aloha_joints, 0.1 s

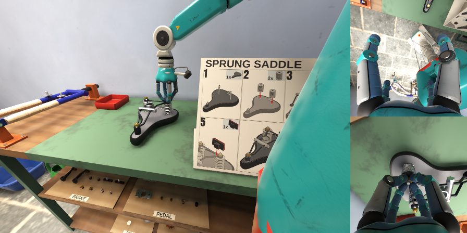R joints 91 73 -110 93 -75 60 151, 474 -402 104, 0 0 -100, 49 87 0, 9, tips 0 -12 124, 12 0 123, 0 11 123, -12 0 124. L joints 134 21 -82 43 -51 113 -32, 419 -9 525, 0 0 -100, 0 -100 0, 126, tips 0 73 123, 73 0 123, 0 -73 123, -73 0 123. Torso joints 516. Base. Head -49 29. Camera 136 -68 277, 58 -66 -48, -75 -66 0
[2.339, 0.360, -1.438, 0.750, -0.893, 1.965, -0.565, 1.00, 0.000, 0.073, 0.123, 0.073, 0.000, 0.123, 0.000, -0.073, 0.123, -0.073, 0.000, 0.123, 1.585, 1.268, -1.928, 1.626, -1.315, 1.045, 2.633, 0.07, 0.000, -0.012, 0.124, 0.012, 0.000, 0.123, 0.000, 0.011, 0.123, -0.012, 0.000, 0.124, 0.516, 0.000, 0.000, 0.000, -0.850, 0.498]

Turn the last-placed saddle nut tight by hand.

[2.339, 0.360, -1.438, 0.750, -0.893, 1.965, -0.565, 1.00, 0.000, 0.073, 0.123, 0.073, 0.000, 0.123, 0.000, -0.073, 0.123, -0.073, 0.000, 0.123, 1.591, 1.270, -1.934, 1.626, -1.310, 1.040, 2.630, 0.09, 0.000, -0.013, 0.124, 0.014, 0.000, 0.123, 0.000, 0.013, 0.123, -0.014, 0.000, 0.124, 0.516, 0.000, 0.000, 0.000, -0.849, 0.498]
